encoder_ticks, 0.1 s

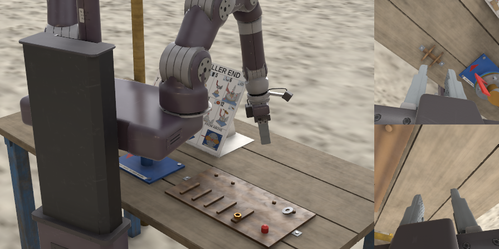R joints 4 38 39 86 -40 14 -83, 452 -250 131, 9 -17 -98, 89 46 0, 45. L joints 33 32 3 105 0 40 -18, 401 414 307, 0 0 -100, 26 -97 0, 30. Torso joints 857. Base. Camera -1118 -864 945, 79 45 -42, 49 -87 0
2091,2479,2489,3032,1595,2212,1107,45,2429,2415,2082,3238,2050,2503,1839,30,857,0,0,2048

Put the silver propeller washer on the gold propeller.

2175,2549,2488,2947,1488,2194,1049,45,2429,2415,2082,3238,2049,2503,1839,30,857,0,0,2048
